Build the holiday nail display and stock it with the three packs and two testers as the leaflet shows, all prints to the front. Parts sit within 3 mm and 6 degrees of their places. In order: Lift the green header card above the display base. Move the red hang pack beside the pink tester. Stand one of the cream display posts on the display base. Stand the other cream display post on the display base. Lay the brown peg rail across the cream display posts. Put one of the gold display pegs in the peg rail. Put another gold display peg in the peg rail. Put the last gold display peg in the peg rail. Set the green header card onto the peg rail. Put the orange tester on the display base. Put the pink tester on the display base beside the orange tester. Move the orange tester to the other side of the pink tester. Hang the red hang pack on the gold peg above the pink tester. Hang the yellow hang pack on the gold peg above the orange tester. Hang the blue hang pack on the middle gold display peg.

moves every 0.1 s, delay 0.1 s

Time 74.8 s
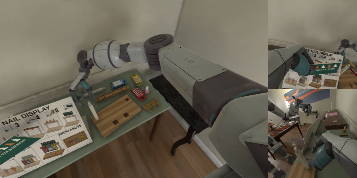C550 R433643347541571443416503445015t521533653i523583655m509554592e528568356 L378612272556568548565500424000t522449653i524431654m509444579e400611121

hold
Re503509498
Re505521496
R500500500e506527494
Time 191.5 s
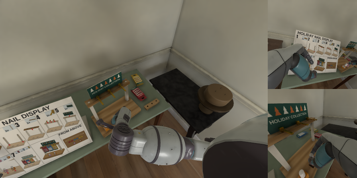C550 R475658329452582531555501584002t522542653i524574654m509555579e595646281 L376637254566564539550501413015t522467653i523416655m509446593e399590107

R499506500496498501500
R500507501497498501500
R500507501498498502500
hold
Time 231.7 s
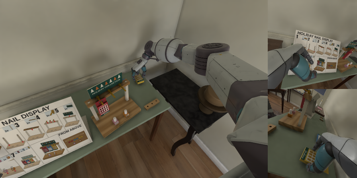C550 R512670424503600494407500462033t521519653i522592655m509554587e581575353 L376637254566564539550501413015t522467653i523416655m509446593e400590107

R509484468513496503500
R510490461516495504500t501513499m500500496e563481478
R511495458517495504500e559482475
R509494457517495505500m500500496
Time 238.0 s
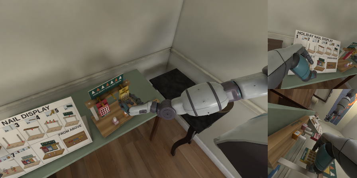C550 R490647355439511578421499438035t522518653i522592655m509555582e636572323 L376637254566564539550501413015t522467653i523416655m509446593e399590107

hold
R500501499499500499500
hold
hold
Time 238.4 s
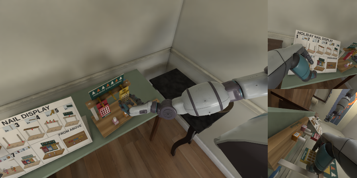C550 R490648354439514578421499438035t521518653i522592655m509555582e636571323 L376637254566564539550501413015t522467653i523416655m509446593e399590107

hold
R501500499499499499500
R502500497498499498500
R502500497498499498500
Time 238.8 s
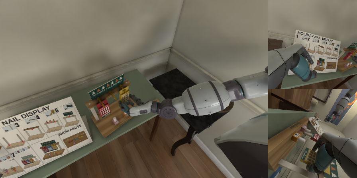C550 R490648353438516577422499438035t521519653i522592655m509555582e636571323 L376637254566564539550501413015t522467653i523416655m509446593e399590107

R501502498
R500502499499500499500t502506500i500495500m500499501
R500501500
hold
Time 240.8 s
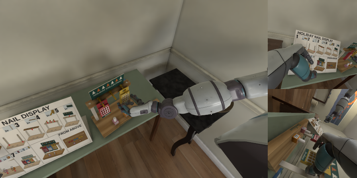C550 R491648353438519577422499437049t521510653i521606654m509554592e637570322 L376637254566564539550501413015t522467653i523416655m509446593e399590107

Rm500500501
hold
R502500498
R509500490
R518500480499501500500
R529501476497503501500e519490481
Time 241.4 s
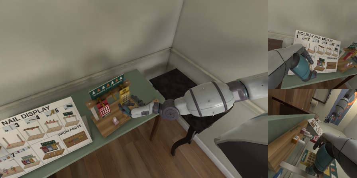C550 R493648350439519577422499438049t521510653i521606654m509554593e639569321 L376637254566564539550501413015t522467653i523416655m509446593e400589107

R535503478494505502500e521487479
R533508492490508502500e517490483
R528512507487511502500e511494488
R524512517486512503500
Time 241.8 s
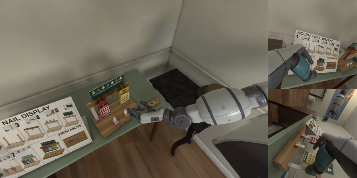C549 R507651344446527580416491446049t521510653i521606654m509554593e647565313 L376637254566564539550501413015t522467653i523416655m509446593e399589108

R522510519486511504500
R519509520485510504500
R516505522485510505500
R512501524484509506500
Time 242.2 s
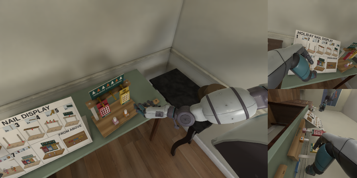C550 R517655352457541580410476464049t521510653i521606654m509554593e650563310 L376637254566564539550501413015t522467653i523416655m509446593e399590108

R508499525484508506500
R506497527485508507500
R504496528485508508500
R502495529484507508500
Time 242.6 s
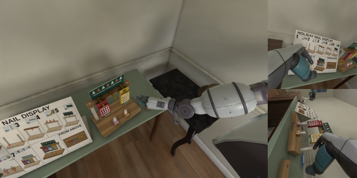C550 R520655363461555574410459482049t521510653i521606654m509554593e650561309 L376637254566564539550501413015t522467653i523416655m509446593e399590107

R500494529484506508500
R498492530485506509500
R496493529485505509500e493498510
R495494529485506509500e491499512
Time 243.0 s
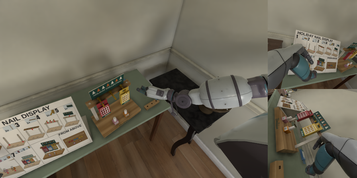C550 R520653375459566563416446502049t521510653i521606654m509554593e649561311 L376637254566564539550501413015t522467653i523416655m509446593e399590108

R493495530485506509500
R491498529485506509500
R488499529485506508500
R485501528484506508500
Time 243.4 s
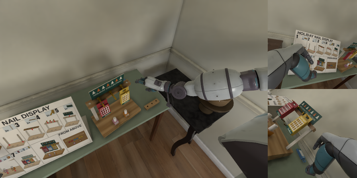C550 R516652387454573551425438522049t521510653i521606654m509554593e645561316 L376637254566565539550501413015t522467653i523416655m509446593e399590107

R483503528484507508500
R480507527484507507500e479509520
R477509527485507507500e476509522
R474511526485507506500
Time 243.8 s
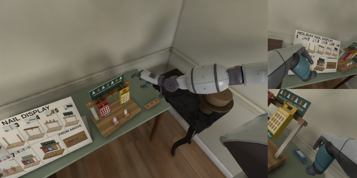C550 R508654398449578537436437544049t521510653i521606654m509554593e638564324 L376637254566565539550501413015t522467653i523416655m509446593e399589107

R471512525484506506500
R471512523483506506500
R472512521483506505500
R474509519483505504500
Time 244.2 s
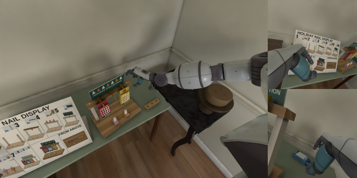C550 R496659408444580522446445564049t521510653i521606654m509554593e626570332 L376637254566565539550501413015t522467653i523416655m509446593e399589107

R475507516483504503500
R477505514483504503500
R479504512482503502500
R481502510482502502500
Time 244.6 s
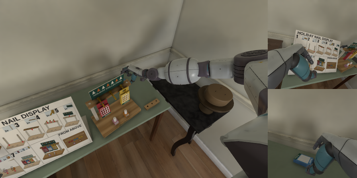C550 R485662414440580504453461579049t521510653i521606654m509554593e615574339 L376637254566565539550501413015t522467653i523416655m509446593e399589107

R482500508482501502500
R484500506482500501500
R484500505482500501500
R483504505482500501500
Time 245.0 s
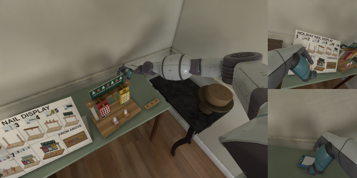C550 R477662416438576482454483587049t521510653i521606654m509554593e607578342 L376637254566565539550501413015t522467653i523416655m509446593e399589107

R484511503484500501500
R488517501490501500500
R493521499
R497515498500500500500
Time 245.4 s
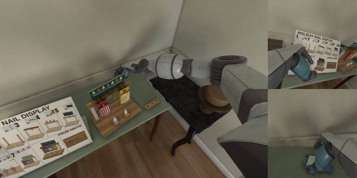C550 R471667416437571468455500589049t521510653i521606654m509554593e598583344 L376637254566565539550501413015t522467653i523416655m509446593e399589107

hold
hold
hold
hold
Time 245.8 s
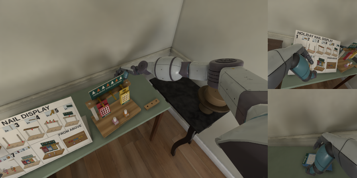C550 R471669416437571468455500589049t521510653i521606654m509554593e597586344 L376637254566565539550501413015t522467653i523416655m509446593e399589107

R497510500501501500500
R495519500
R495522499
R496516499
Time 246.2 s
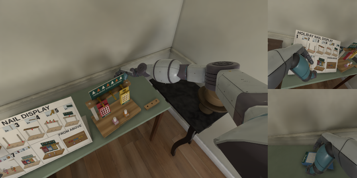C550 R470675416437571469455499589049t521510653i521606654m509554593e595589343 L376637254566565539550501413015t522467653i523416655m509446593e399589107

R498508499501501500500
hold
hold
hold
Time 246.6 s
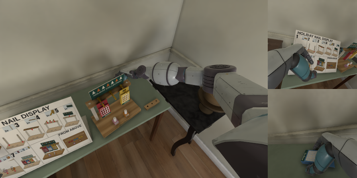C550 R469678416436571470456499590049t521510653i521606654m509554593e593593342 L376637254566564539550501413015t522467653i523416655m509446593e399589107

Rt500501500i500497500
Rt500504500i500494500
hold
Rt500504500i500494500
Rt500504500i500495500
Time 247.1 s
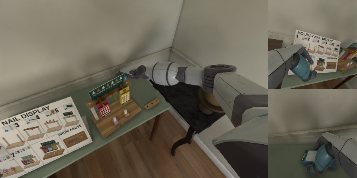C550 R469678416437571470456499590044t521513653i521601654m509554593e593593342 L376637254566564539550501413015t522467653i523416655m509446593e399589107

Rt500504500i500495500
Rt500504500i501495500
Rt500504500i501495500
Rt500504500i501495500
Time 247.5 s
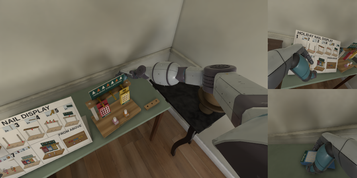C550 R469678416437571470456499590037t521517653i521595654m509554593e593593342 L376637254566564539550501413015t522467653i523416655m509446593e399589107

Rt500502500i500498500
Rt500507499i500494499m500500497
Rt501511499i501490499m500499496
R500498500t501511499
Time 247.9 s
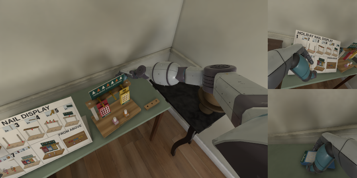C550 R469678416437571470456499590034t521519653i522593654m509554591e593593342 L376637254566564539550501413015t522467653i523416655m509446593e399589107

R500487500t501513498i501488498m500500496
R502475500501499500500i502487498m500500496
R511470494505496499500m500500496
R523473487509492499500m500500496
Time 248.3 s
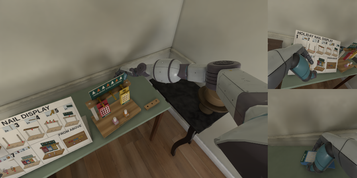C550 R470671416437572471455497589032t521520653i522592654m509554586e595589343 L376637254566564539550501413015t522467653i523416655m509446593e399589107

R530480482511488499500e535495484
R534487480513486499500m500500496
R535490477513486499500
R536492474512486498500
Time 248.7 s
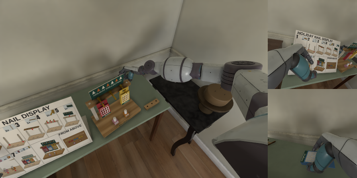C550 R482664408444578474441483579033t521520653i522592655m509554582e609585338 L376637254566564539550501413015t522467653i523416655m509446593e399590108

R536488472512485499500m500501498
R538488471512485499500e535496475
R539489469512485498500e535491476
R537488469512485498500m500501499e533489476
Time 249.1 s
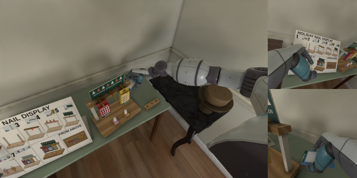C550 R498659396451585479426472561033t521520653i522592655m509555579e625585327 L376637254566564539550501413015t522467653i523416655m509446593e399590108

R534489467511485498500e530488477
R531489467511485498500e527485479
R526491467512485498500
R520492466512485498500
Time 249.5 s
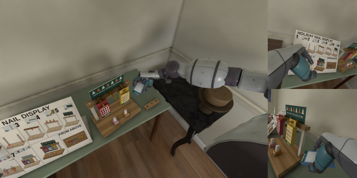C550 R513655383458590486414466538033t521520653i522592655m509555578e638578317 L376637254566564539550501413015t522467653i523416655m509446593e399590108

R514493465512485497500
R509495465512486497500
R504496465513486497500
R500497465513486497500
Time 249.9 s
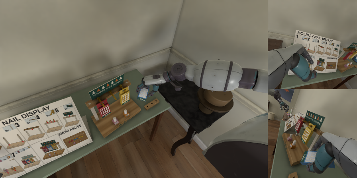C550 R518652368465593495407465513033t521520653i522592655m509555578e646572310 L376637254566564539550501413015t522467653i523416655m509446593e399590108

R495497465513487497500
R492499465513487497500e505491497
R489499465514487497500e502493500
R487499466514487497500t502513499i501488498e502496500
